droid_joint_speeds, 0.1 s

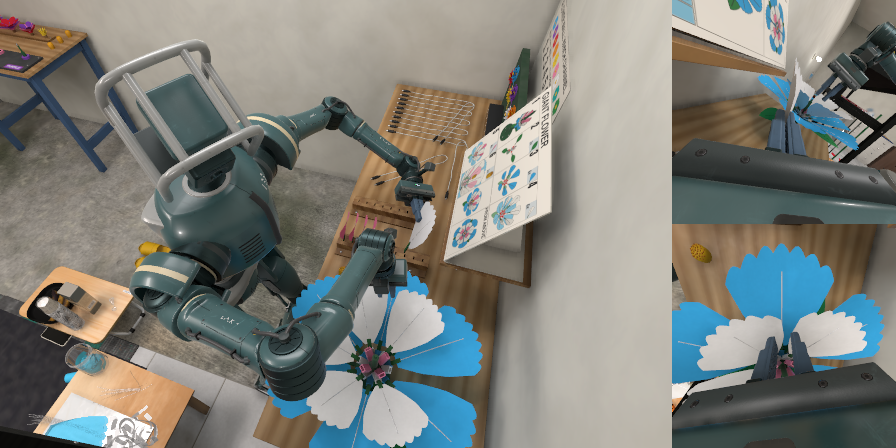R joints 112 17 -111 105 -82 70 -15, 432 -17 1035, 17 3 -98, 97 16 17, 20. L joints 39 68 -63 85 -1 58 -99, 480 256 1004, 33 -94 1, -90 -31 31, 1. Torso joints 442. Base. Camera 453 -434 1877, -19 56 -81, 96 28 -3

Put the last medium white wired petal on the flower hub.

[0.07, -0.32, 0.13, -0.34, 0.17, 0.06, 1.19, 0.81, 0.28, 0.34, 0.02, 0.78, -0.10, -0.85, 0.77, 1.00, 0.000, 0.000, 0.000, 0.00]
